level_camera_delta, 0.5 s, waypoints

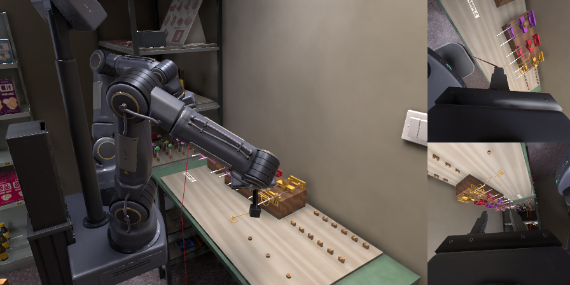R 92 440 763, -2 62 79, -100 1 -4, 50. L -94 361 1061, 33 93 17, 94 -33 -1, 0. Base. Camera 1522, -1 37 93, 100 2 0

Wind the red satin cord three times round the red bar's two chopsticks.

L556342512545539473500 B500500500
